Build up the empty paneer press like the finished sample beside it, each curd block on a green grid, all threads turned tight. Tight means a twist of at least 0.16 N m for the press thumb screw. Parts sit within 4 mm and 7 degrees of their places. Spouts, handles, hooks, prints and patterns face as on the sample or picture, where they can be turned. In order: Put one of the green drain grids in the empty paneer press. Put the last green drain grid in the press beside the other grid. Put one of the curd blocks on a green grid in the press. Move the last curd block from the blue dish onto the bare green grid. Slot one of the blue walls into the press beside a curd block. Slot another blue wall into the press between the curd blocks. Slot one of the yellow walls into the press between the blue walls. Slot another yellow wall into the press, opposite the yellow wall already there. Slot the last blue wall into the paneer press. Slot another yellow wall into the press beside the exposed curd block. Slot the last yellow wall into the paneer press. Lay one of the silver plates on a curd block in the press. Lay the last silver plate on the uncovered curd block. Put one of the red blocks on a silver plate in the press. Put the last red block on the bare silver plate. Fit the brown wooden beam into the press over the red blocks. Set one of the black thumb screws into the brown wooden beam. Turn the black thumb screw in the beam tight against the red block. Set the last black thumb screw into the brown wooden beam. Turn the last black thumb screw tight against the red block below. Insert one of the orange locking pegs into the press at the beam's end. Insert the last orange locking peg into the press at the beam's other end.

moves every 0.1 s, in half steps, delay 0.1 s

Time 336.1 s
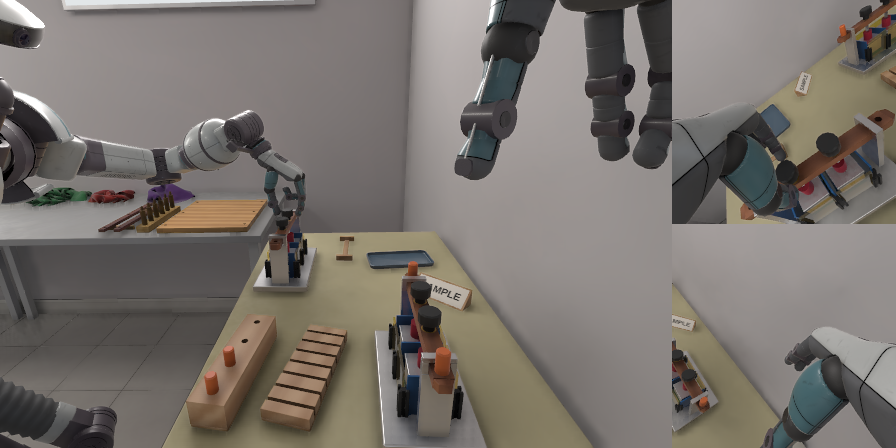C519 R539508314501600500593499536119t521486652i530630654m506630655e415477253 L465572498499600499400499504024t521473653i522411655m509445592e349553563

L498500499503388499500t500493500i501509500
L501498498503408499500t500490500i501511500
L501498498504450500500t500501500i500507500
Lt501499500i500504499
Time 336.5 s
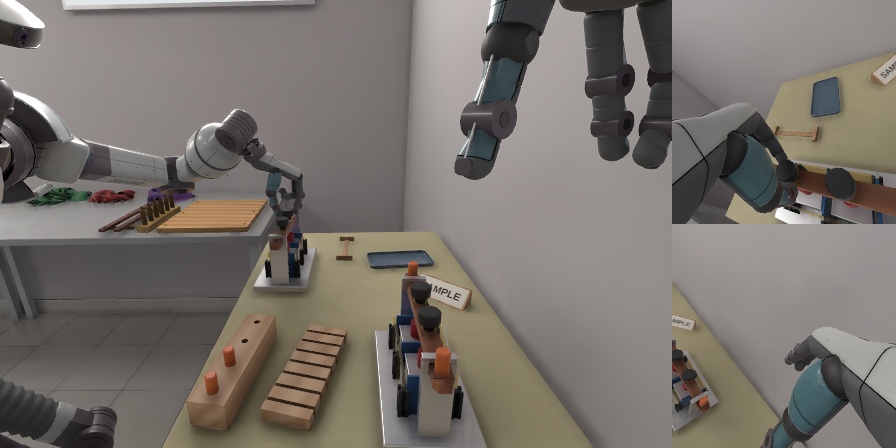C519 R539508314501600500593499536119t521486652i530630654m506630655e415477254 L465572498501600498421500438016t521468653i523417655m509446593e364559556

Lt503493498i501508497m500500497
Lt503486497i502511497m500501496
Lt503485497i502511497
Lt502485497i502512497m500500496
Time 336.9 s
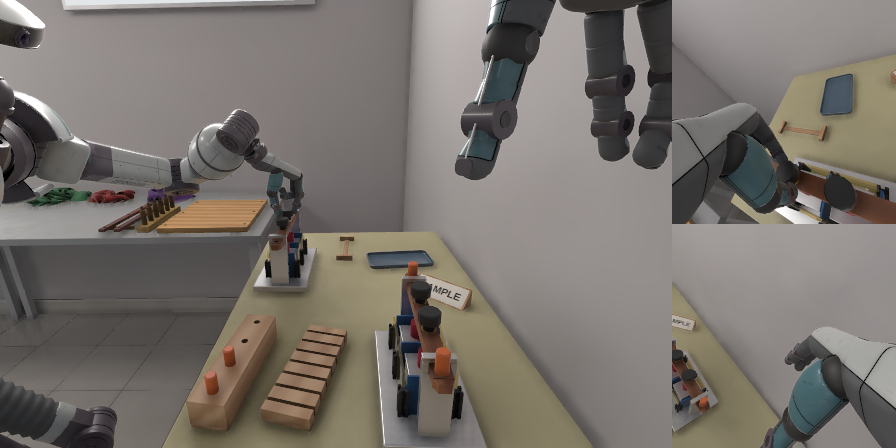C519 R539507314501600500593499536119t521486652i530630654m506630655e415477254 L465572498500600500426500433015t521468653i523420655m509446590e367559555

L501500498500502500500t502486497m500500496
L500500500500536500500m500500496
L502500501500578500500m500500496e425478536
L503500504500604500500
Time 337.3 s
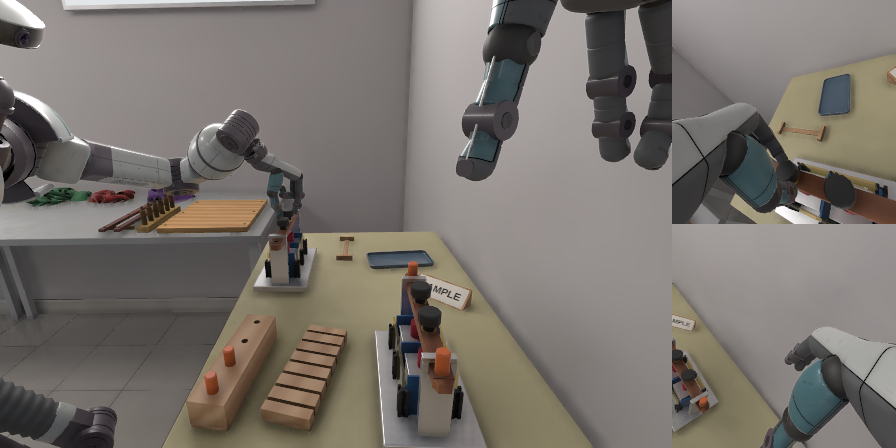C519 R539508313501600500593499536119t521486652i530630654m506630655e415477253 L465572498500600501416500445015t521468653i523420655m509446585e361557558

L503500504498608499500t502487497m500500496e415464537
L502500501497604498500e433464529
L503500499497598498500t501486497m500499497e456448526
L503500499496594500500e479450518
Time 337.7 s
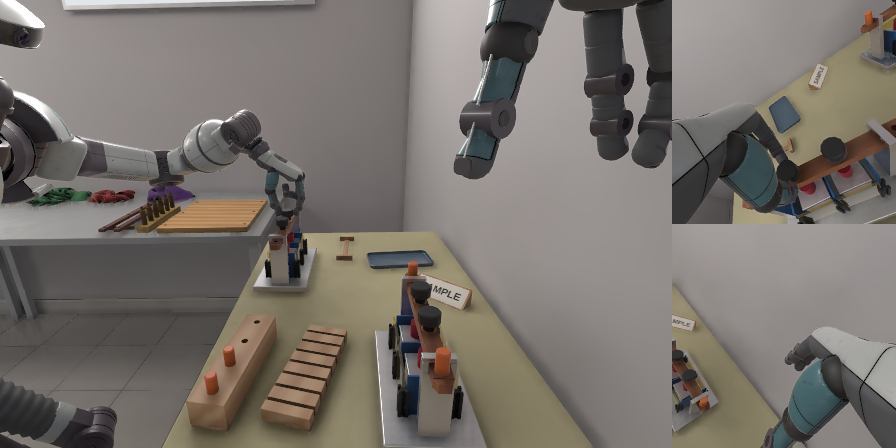C519 R539508314501600500593499536119t521486652i530630654m506630655e415477253 L465572498500600502401500514015t522468653i523420655m509446581e348550564

L503500499497592501500
L503500499497592501500m500499499
L502502497497596501500
L501500498497600501500
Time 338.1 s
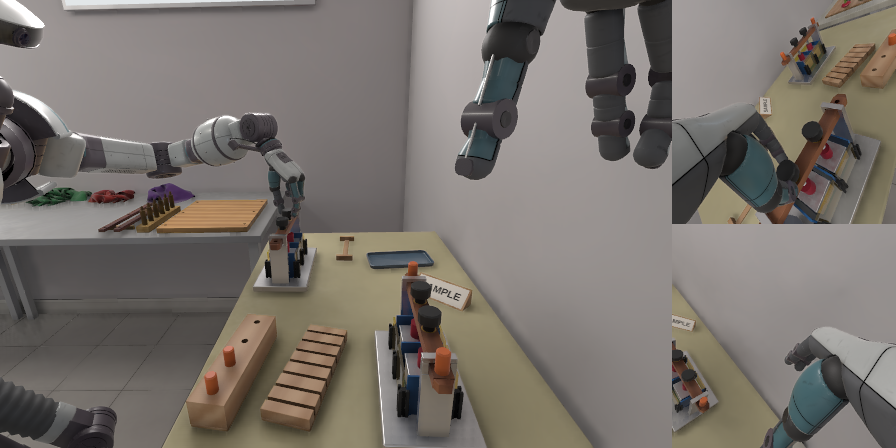C519 R539508314501600500593499536119t521486652i530630654m506630655e415477253 L466572498500600501424499565015t522468653i523419655m509445579e350547564

L500500496499606502500e585510470
L500500496501612503500
L498500495501614503500t500493498i501507498
L498500495501616503500t500499500i500501500e608494450
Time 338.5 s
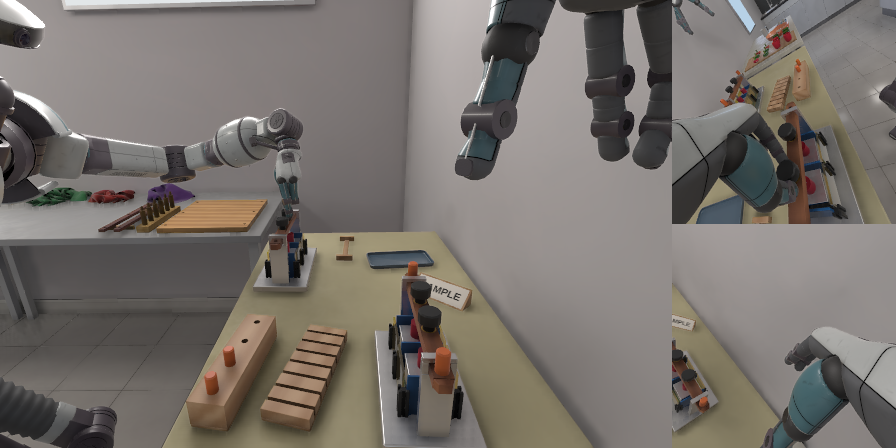C519 R539508314501600500593499536119t521486652i530630654m506630655e415477254 L466572497501600500485500599016t522468653i523419655m509444579e365549559

L497500496501596503500t500501500i500499500e587472464
L497498501501554503500e544464486
L497498505503496504500t500501500i500499500
L497500505502440501500e447490530
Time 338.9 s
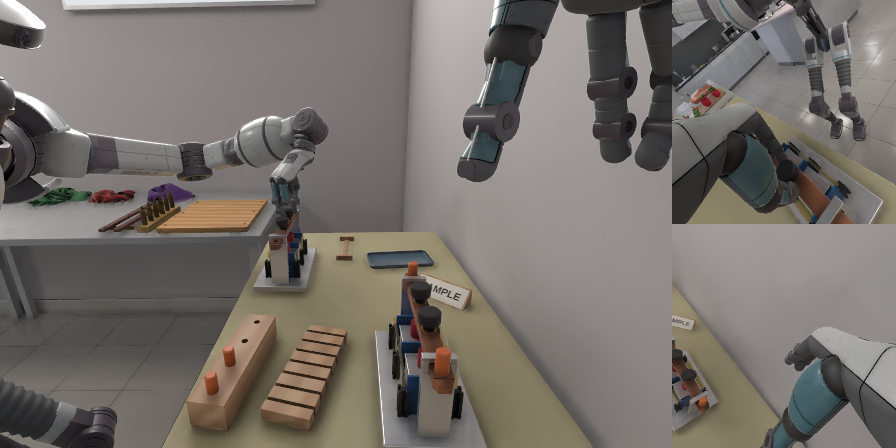C519 R539508313501600500593500536119t521486652i530630654m506630655e415477254 L465572497501600499545500589018t522469653i523417655m509444579e380546552

L498502503500402500500t500505500i500496500e413508541
L498500503498388499500t499505500i499494500m500501506
L499500502498390499500t499503500i499494499m500500507
L500498500499394497500t499500500i499497500m500500507
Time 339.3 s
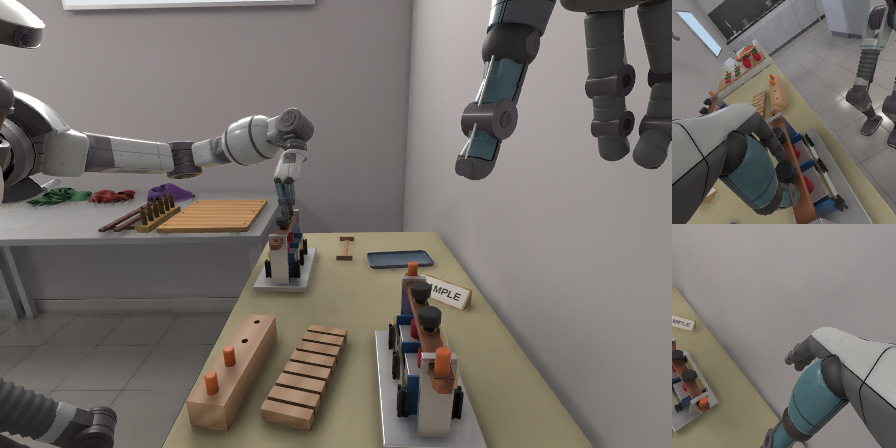C519 R539508314501600500593499537119t521486652i530630654m506630655e415477253 L465572498499600501483499599025t522474653i522412655m509445582e362545561

L500498500499398497500t500499500m500500507
L498500499497404496500i500501500m500501506
L498498499497408496500m500500503e445484517
L498500499499410497500m500500502e462496511
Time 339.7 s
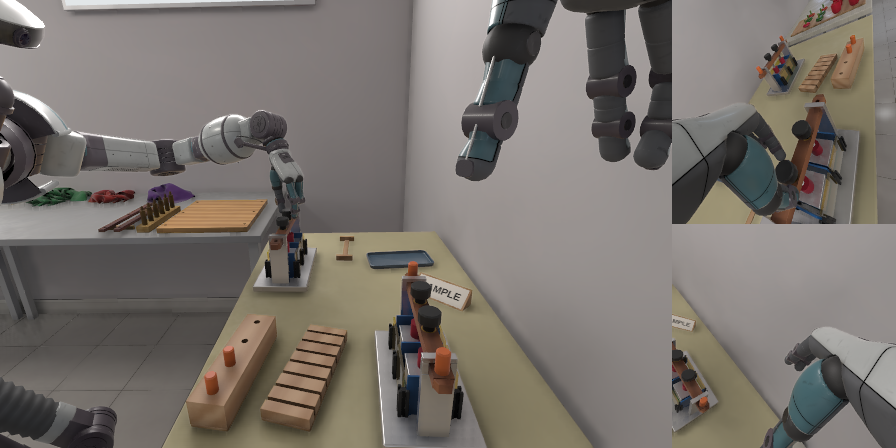C519 R539508314501600500593499536119t521486652i530630654m506630655e415477253 L465572498499600501424499566025t521473653i522411655m509446591e349543565

L500500500499410497500m500500502e487538495
L501500498499410497500e512576479
L500502500501404498500e533572473
L500500500501398498500t500499500i500501500
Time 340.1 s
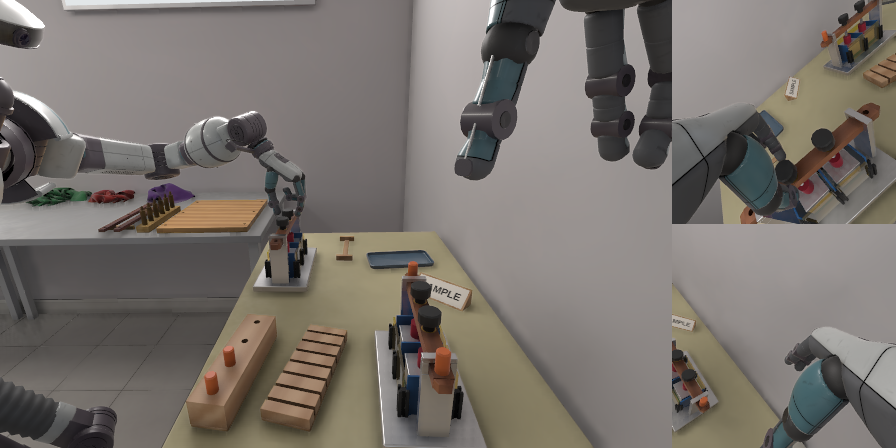C519 R539508314501600500593499536119t521486652i530630654m506630655e415477253 L465572498499600499402499517024t521473653i522411655m509446592e348550564

L500498500503392499500t500495500i501504500
L499498497503390499500t500492500i501508500
L501498498503416499500t500490500i501510500
L501500498504458500500t500489500i501510500
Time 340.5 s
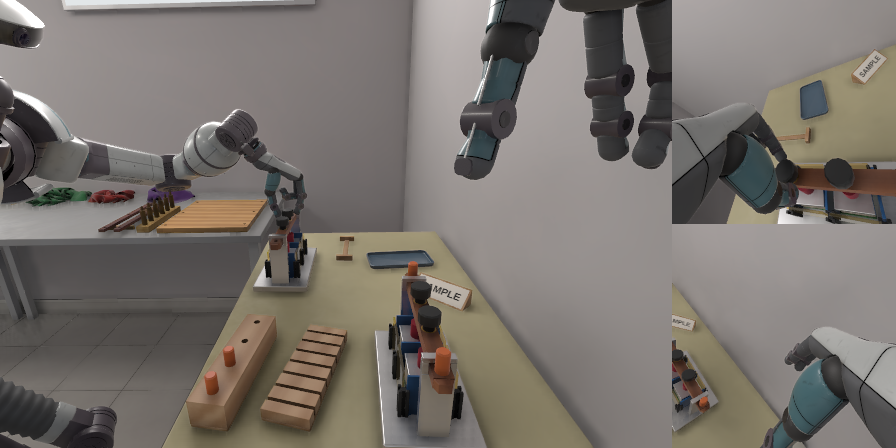C519 R539508314501600500593499536119t521486652i530630654m506630655e415477254 L465572498501600498419500441017t521468653i523416655m509446593e365559556

L500500500t501497499i500503499
Lt503492497i501507497m500500497
Lt503488496i502512496m500501496
hold
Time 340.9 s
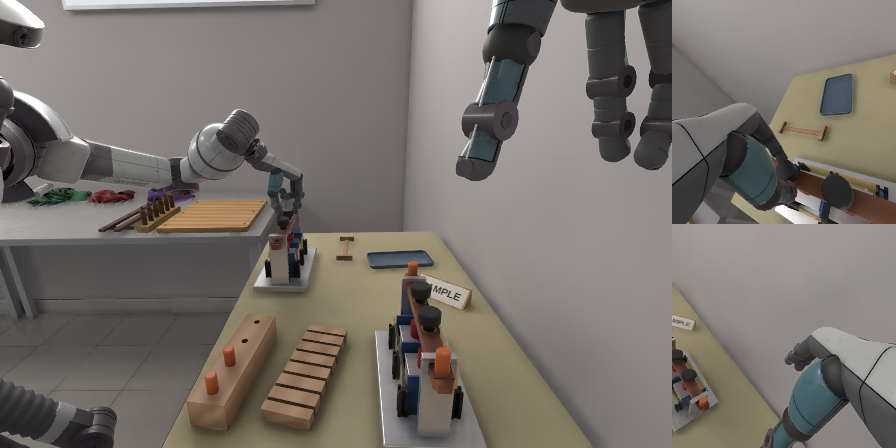C519 R539508314501600500593499536119t521486652i530630654m506630655e415477253 L465572498500600500426500433015t521467653i523418655m509446591e367559555

Lt502486497i501513497m500500496
L500500500500526500500t503478494i503521494m500500496e472488517
L500500500500562500500t504472491i504527491m500500496
L499500502500588500500m500500496
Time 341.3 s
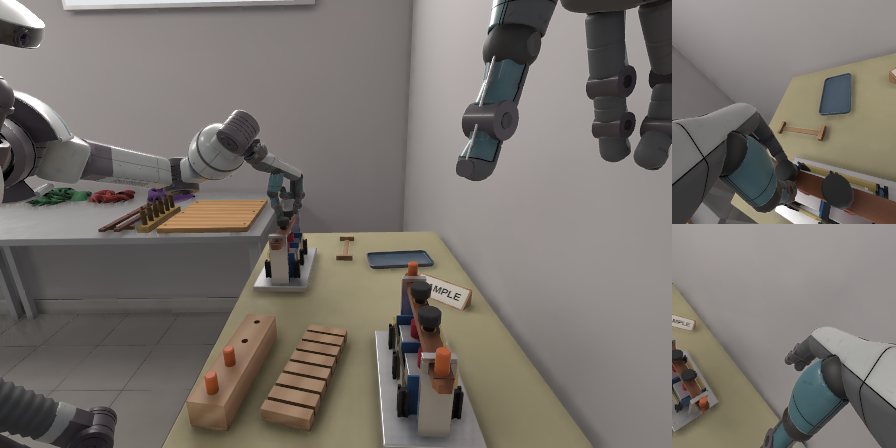C519 R539508313501600500593499536119t521486652i530630654m506630655e415477253 L465572498500600501419500442014t521467653i523419655m509446586e362557557

L499500502498594499500t504472491m500500496
L501500503497584498500m500500496
L502500501497568498500m500499497e454484518
L500500500498556499500
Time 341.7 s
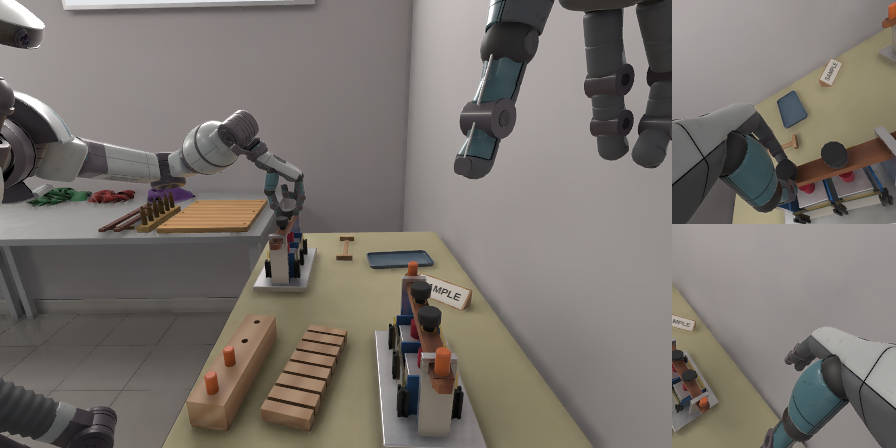C519 R539507314501600500593499536119t521486652i530630654m506630655e415477253 L465573498500600501400500497013t522466653i523418655m509446581e350554562

L500500500498550499500
L500500500497550501500i505527491m500499499
L500500500497550501500
L501500498500552500500
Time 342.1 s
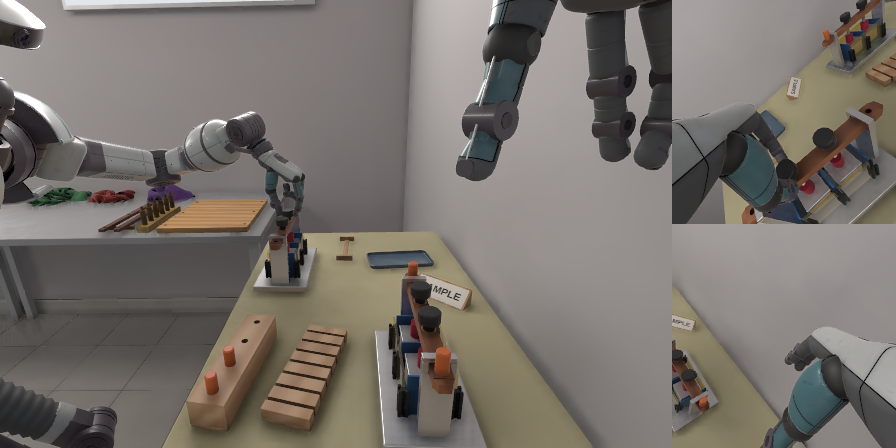C519 R539508314501600500593499536119t521486652i530630654m506630655e415477253 L465573498500600501404500528014t524466653i523418655m509445580e348553563

L501500498500550500500t498473491
L501498498499550502500
L500500500499550502500
L500500500500496500500
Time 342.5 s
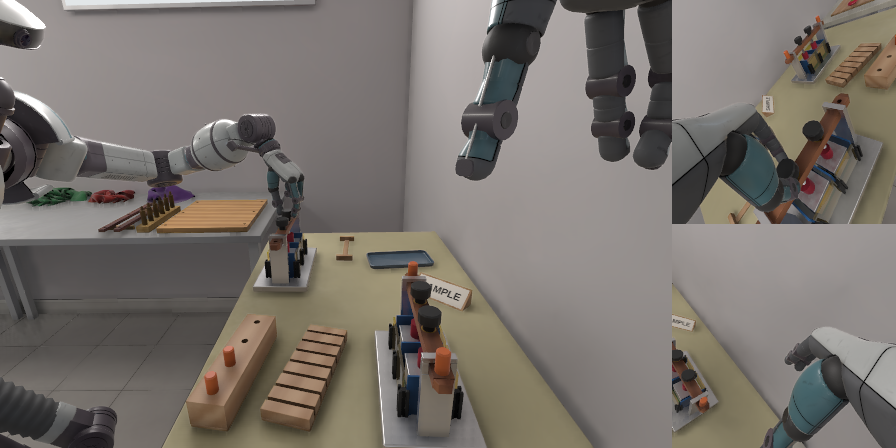C519 R539508314501600500593499536119t521486652i530630654m506630655e415477254 L465572498501600500422500562014t527466653i524418655m509444579e351554562

hold
hold
hold
hold
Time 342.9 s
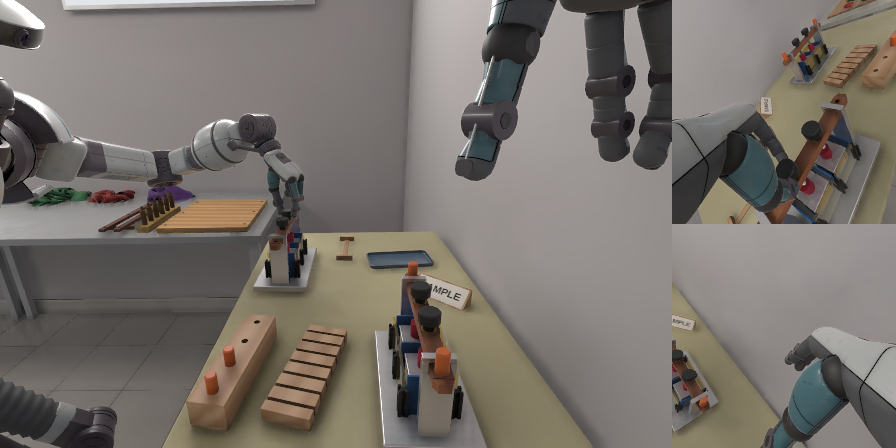C519 R539507314501600500593499536119t521486652i530630654m506630655e415477254 L465572498501600501418500557014t524465653i524418655m509444579e349553562

L502500501499514502500
L502500501499526502500t498474492i504529490
L501500503499532502500
L499500502500532500500
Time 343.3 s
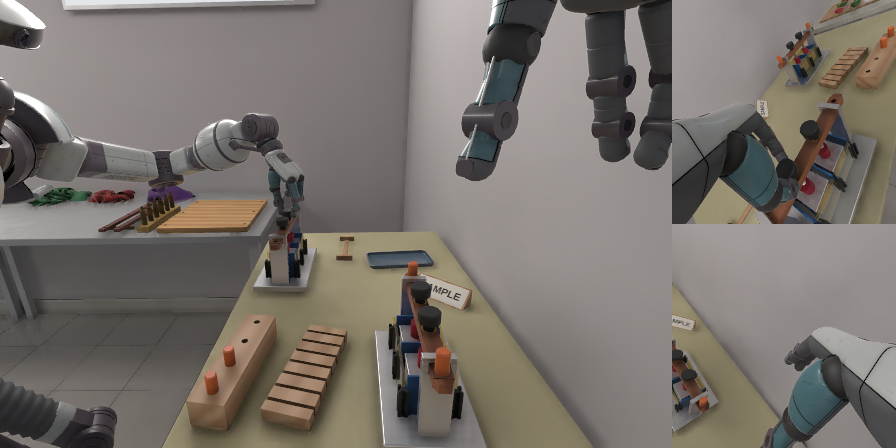C519 R539508314501600500593499536119t521486652i530630654m506630655e415477254 L466572498500600500425500566014t526465653i524418655m509444579e351554562

L500500500500522500500
Lt493474492
hold
Lt491474492
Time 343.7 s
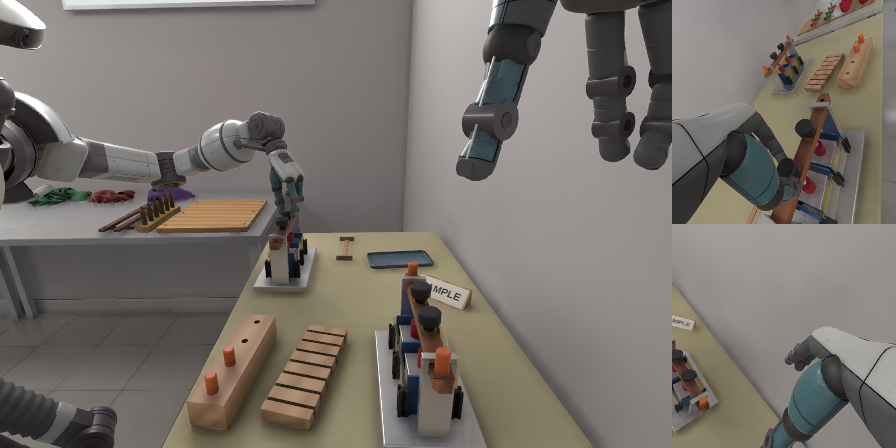C519 R539508314501600500593499536119t521486652i530630654m506630655e415477254 L466572498501600500432500574014t528465653i523418655m509444579e353554561

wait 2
L499500502t490474491
Lt494487496i502515496
Lt500501500i500501500
Li500499500
Lt500501500
hold
Lt499501500i500500499
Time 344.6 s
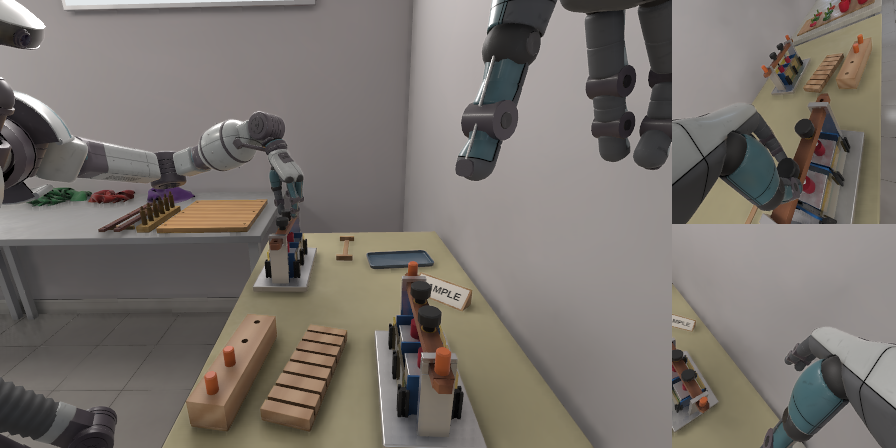C519 R539508314501600500593499536119t521486652i530630654m506630655e415477254 L465572498500600500433500574017t529467653i522415655m509444579e353554561

Lt499505500i500496500m500500501
Lt495509500i499493500m500501506
Lt494507500m500502509
Lt495503500i500498500m500502509
Lm499500507
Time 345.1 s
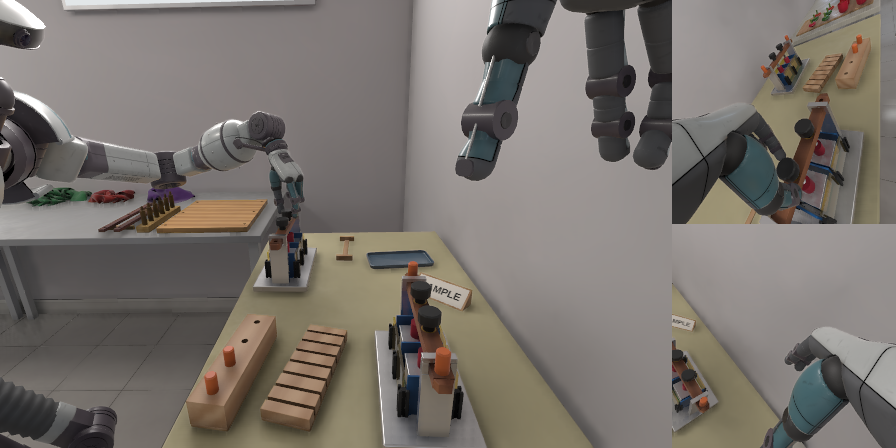C519 R539508314501600500593499536119t521486652i530630654m506630655e415477254 L465572498500600500433500574027t524475653i522409655m509446586e353554561

Lm499499505
Lt499500500
hold
hold
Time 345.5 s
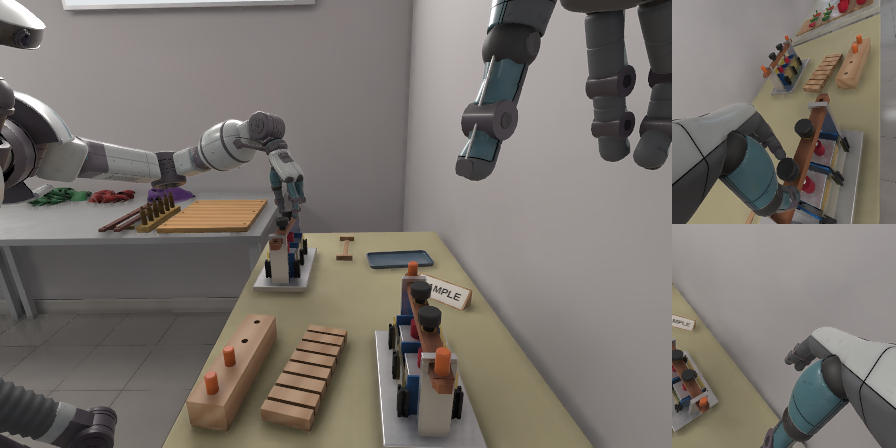C519 R539508314501600500593499536119t521486652i530630654m506630655e415477254 L465572498500600500433500574027t522475653i522409655m508446592e353554561

L500486500
L499470497t500498500i500503500
L498450483t499495500i500506500
L497444464i500506500
L495456431500498500500t500495500i500505500
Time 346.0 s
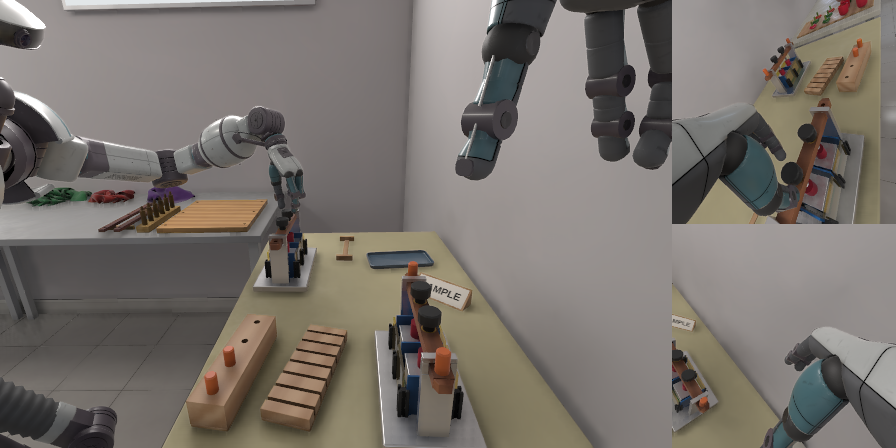C519 R539508314501600500593499536119t521486652i530630654m506630655e415477254 L465566496500600500433500574022t521472653i522413655m508446592e356552561

L492480404502496501500t500498499i500504499e544494488
L492500388502496501500t501493498i501508498m500500498e545502484
L490508387500496500500t500499500i500501500m500500501
L490512387497496501500t500498500i500502500m501500500
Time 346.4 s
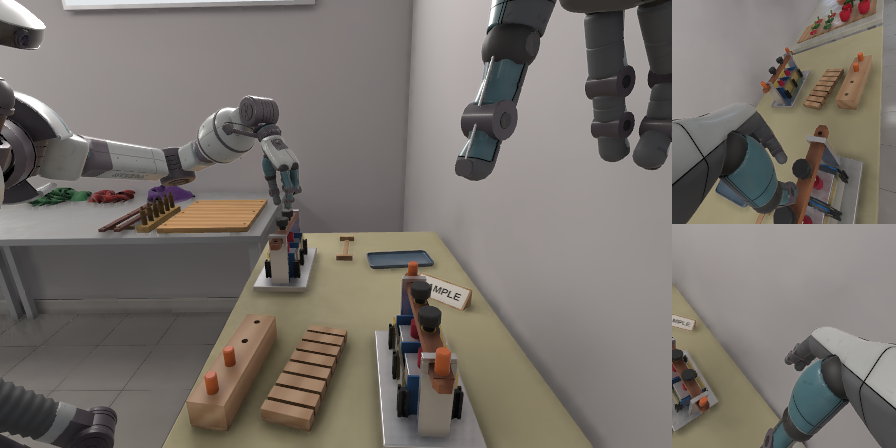C519 R539508314501600500593499536119t521486652i530630654m506630655e415477254 L464562480500600501431499573015t522467652i523418654m508446592e363551559

L490514387497496501500t500495499i501505499m500500497
L490512387t500501500i500498500m500500501
L490512387500496500500t500502501
L490512387i499495501
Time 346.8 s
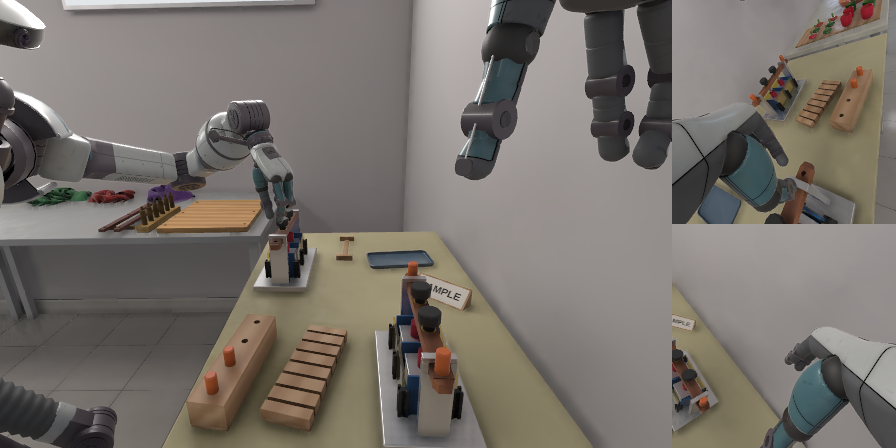C519 R539508314501600500593499536119t521486652i530630654m506630655e415477254 L462565455500600500429499571011t522465652i524420654m508446592e378556551

L490512387500496500500
L492512388498496499500e570512448
L490512387
L490512387498496499500
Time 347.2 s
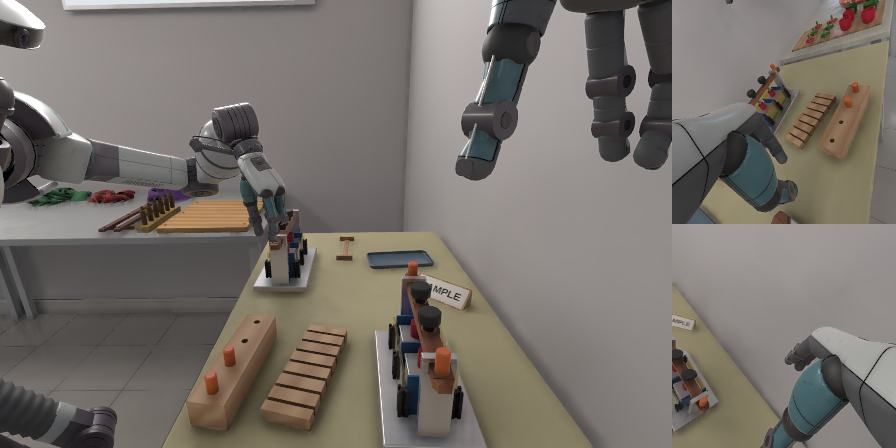C519 R539508314501600500593499536119t521486652i530630654m506630655e415477254 L461567432499600500427499569015t521467653i523417655m508446593e393558540

L490512387500496500500
L490512387501496498500
L490512387
L490512387498496499500
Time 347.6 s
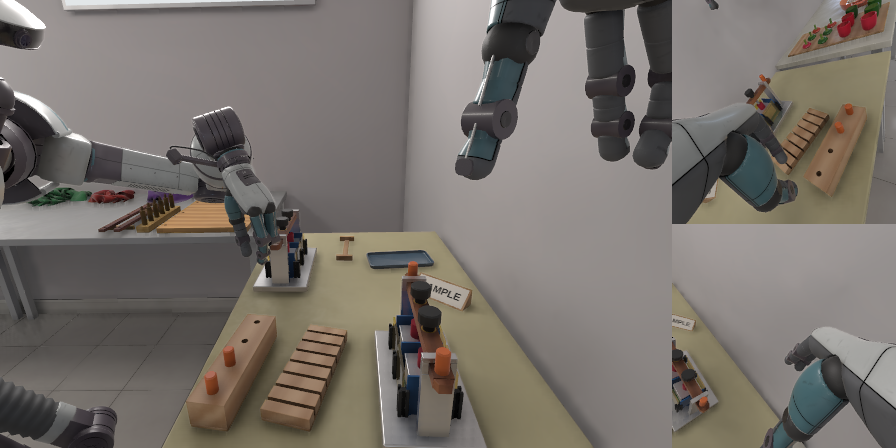C519 R539508314501600500593499536119t521486652i530630654m506630655e415477254 L459570409500600501425499567015t521467653i523417655m508446593e408561524

L492512388498496499500e563506411
L490514387500496500500e559502410
L489512388500496500500
L489516388498496499500
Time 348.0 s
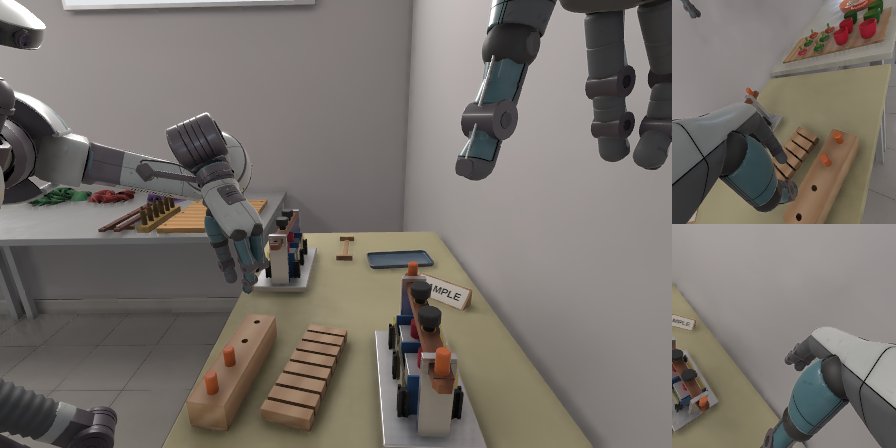C519 R539508314501600500593499536119t521486652i530630654m506630655e415477254 L457572386499600501424499565015t521467653i523417655m508446593e421562505

L490524394
L492540415499498497500
L494552444
L498552474
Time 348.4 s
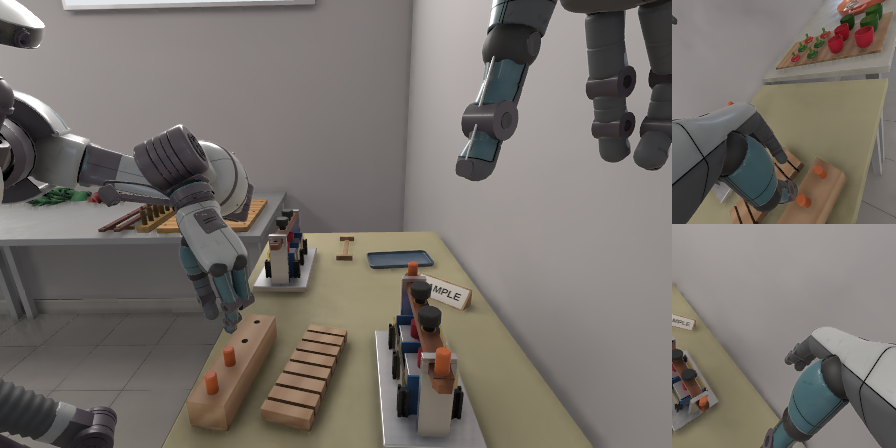C519 R539508313501600500593499536119t521486652i530630654m506630655e415477254 L456578367500600501422499563015t521467653i523417655m508446593e426566490

L499540490
L500522500e495508504
hold
hold
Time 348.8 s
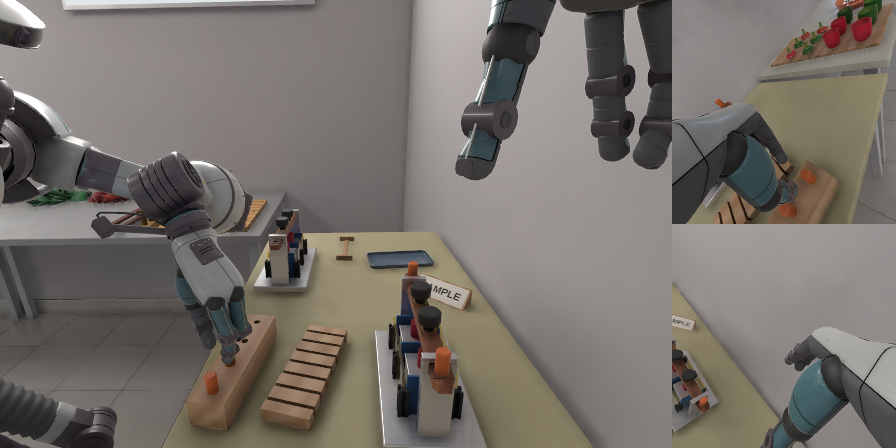C519 R539508314501600500593499536119t521486652i530630654m506630655e415477254 L455585365500600501422500563015t521467653i523417655m508446593e425568490

hold
hold
L495508493
L490520485499498502500
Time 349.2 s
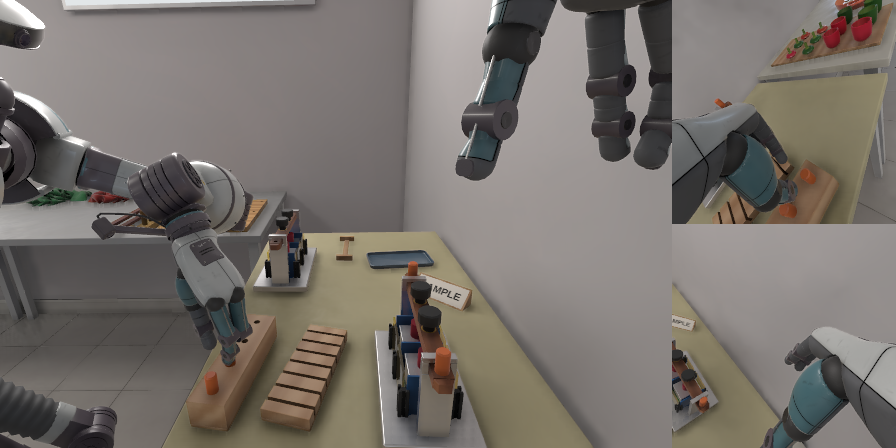C519 R539508314501600500593499536119t521486652i530630654m506630655e415477254 L455585365500600500422500563015t521467653i523417655m508446593e425569490

L486534481
L486542483
L491540488
L497532496t500497500i500501500
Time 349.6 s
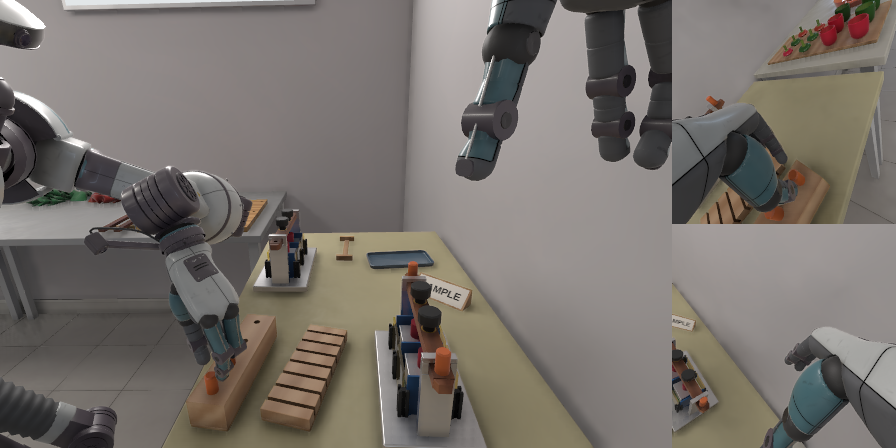C519 R539508314501600500593499536119t521486652i530630654m506630655e415477254 L453591361499600500422499562015t521467653i523417655m508446593e424572487

L500520500t500494500i500504500
L499510502
L500502500t500495500i501504500
L500502500t500496500i501504500
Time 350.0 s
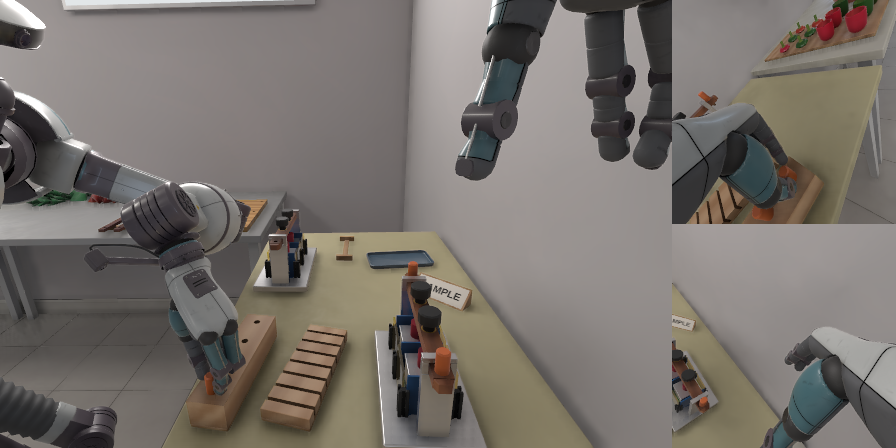C519 R539508314501600500593499536119t521486652i530630654m506630655e415477254 L453596361499600500422499562009t522462653i523420655m508446593e423575487

Lt500496500i501504500
Lt500496500i500504500
Lt500498499i500502499
Lt501492497i501507497m500500497
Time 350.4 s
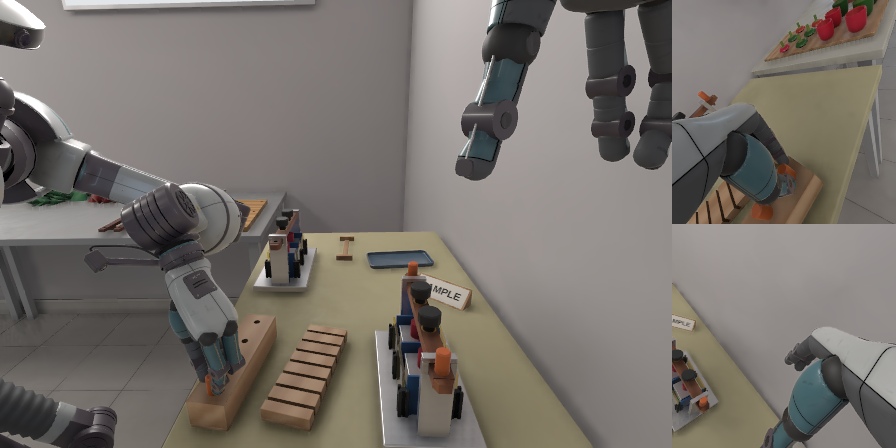C519 R539508314501600500593499536119t521486652i530630654m506630655e415477254 L453596361499600500422500562004t522459654i524423655m508446593e423575487

Lt501486495i502513495m500501496
L500494500t501484495i502515495
L500482500i502514496m500500496
L500468500t502486496m500500496e513476498
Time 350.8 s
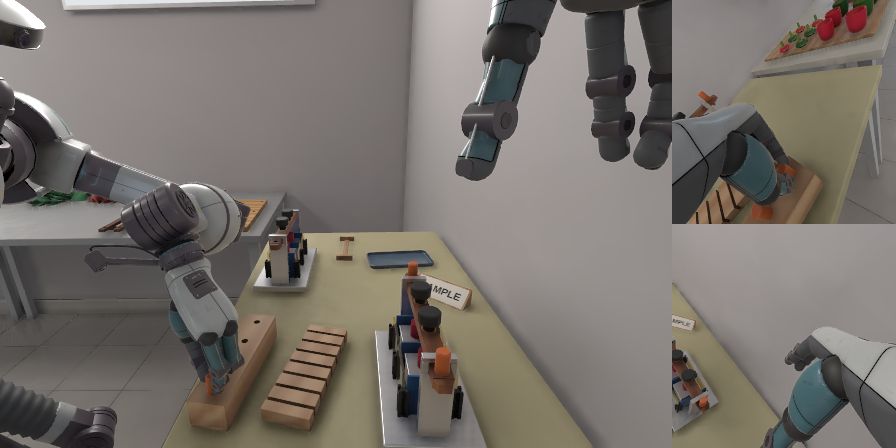C519 R539508314501600500593499536119t521486652i530630654m506630655e415477254 L453595361499600500422500562001t521457653i524425654m509446589e423575487

L500458500m500500496
L501450503m500500496
L502442508
L503434527500496500500m500500496
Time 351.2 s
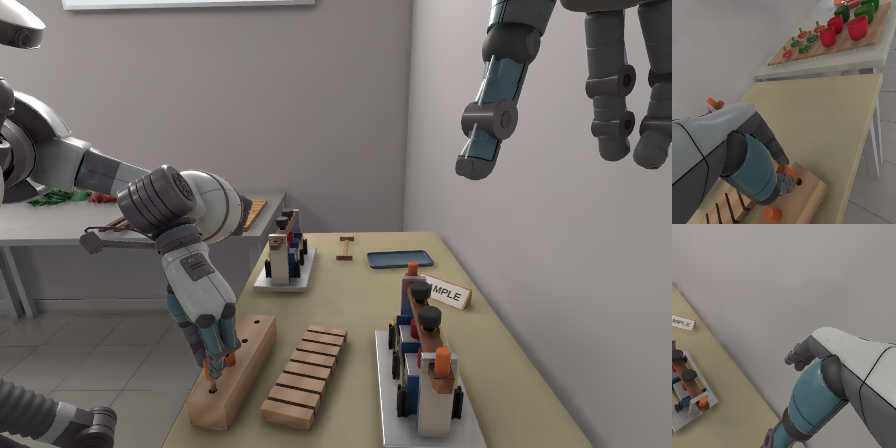C519 R539508314501600500593499536119t521486652i530630654m506630655e415477254 L453586361500600500422500562001t521457653i524425654m509446584e426569487

L507434554500490500500
L509444583500484500500m500500497
L511462600500480500500m500499498e479480575
L510476609501480498500e468486585
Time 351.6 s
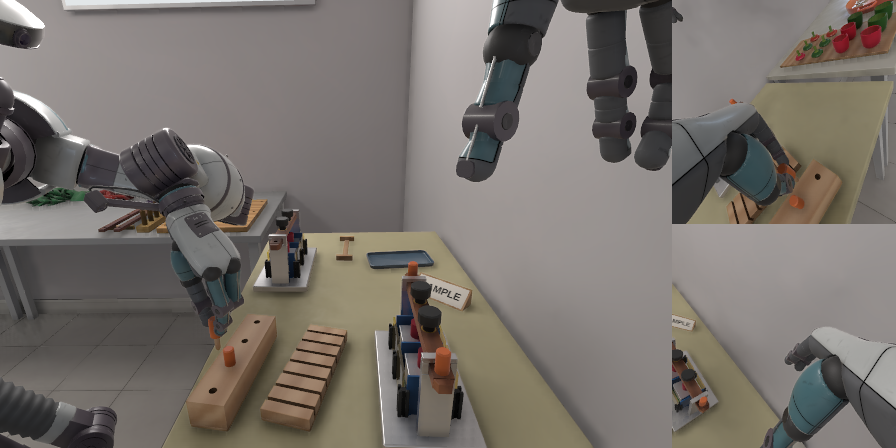C519 R539508313501600500593499536119t521486652i530630654m506630655e415477253 L454575370500600500418500558001t521457653i524425654m509446581e426565493

L512482610501480498500m500498498e461488586
L514482611500478500500
L514482611502478501500
L512482610502478501500
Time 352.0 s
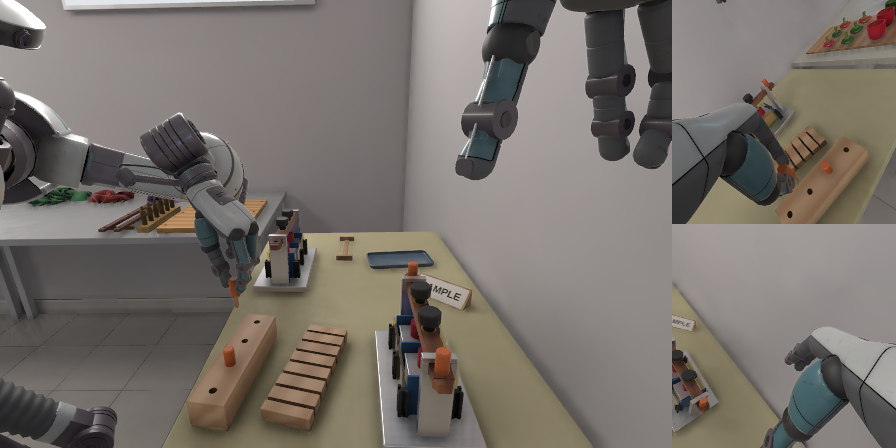C519 R539508314501600500593499536119t521486652i530630654m506630655e415477253 L456570395501600499410501543003t521457653i524425654m509444578e415563514

L512480610501480498500
L512482610501480498500e443484578
L512482610500480500500e442480575
L512482610500478500500
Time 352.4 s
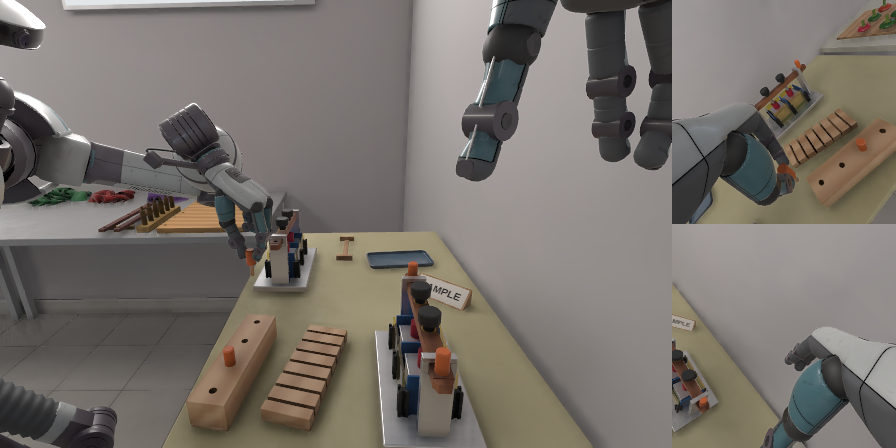C519 R539508314501600500593499536119t521486652i530630654m506630655e415477253 L458567415502600499405502532003t521457653i524425654m509444578e407561526

L512482610503478499500
L512480610503478499500
L512480610501480498500
L512488603500480500500t504486496
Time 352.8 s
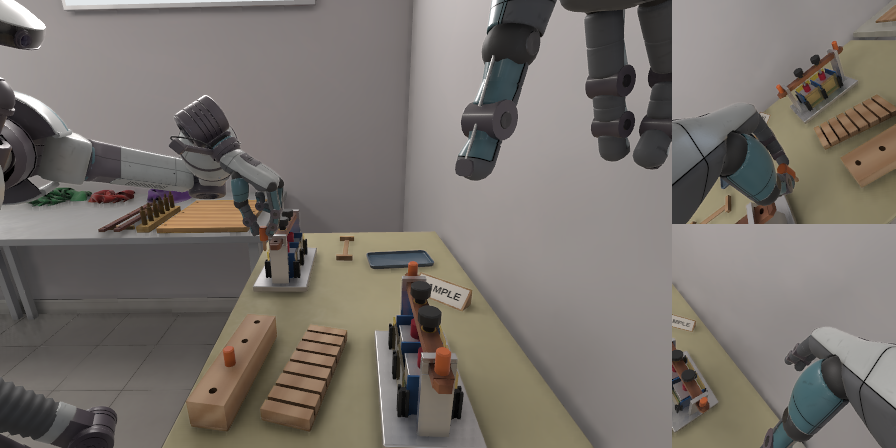C519 R539508314501600500593499536119t521486652i530630654m506630655e415477253 L460563437502600500402503517003t521457653i524425654m509444578e394558539

L510498588500484500500e441488545
L506508563502488501500
L504520534503494499500
L500522512
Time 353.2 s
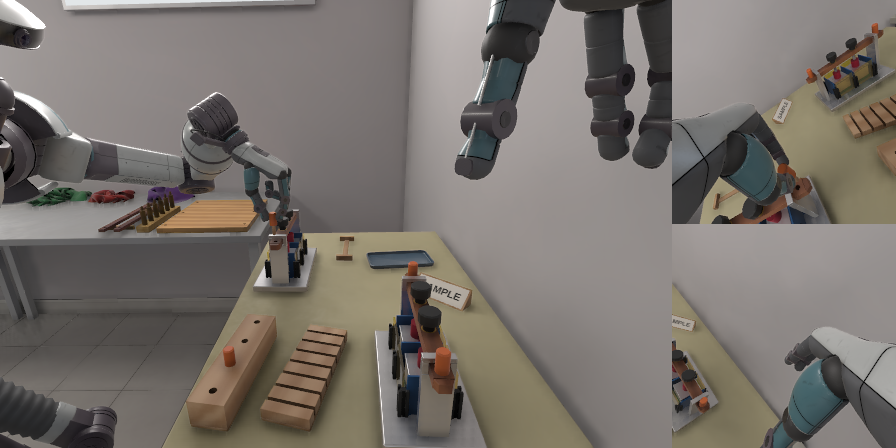C519 R539507314501600500593499537119t521486652i530630654m506630655e415477253 L462562456503600500400503505003t522457653i524425654m509444578e381556549

hold
hold
L501500498
hold
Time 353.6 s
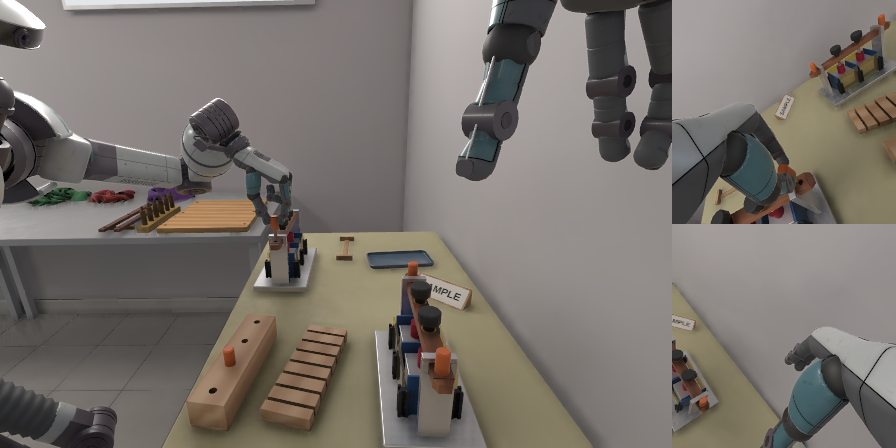C519 R539508314501600500593499536119t521486652i530630654m506630655e415477253 L462565457503600500400503505003t522457653i524425654m509444578e380557549

L500502500
L500506500
L498510499499498502500
L499512497
L501510498
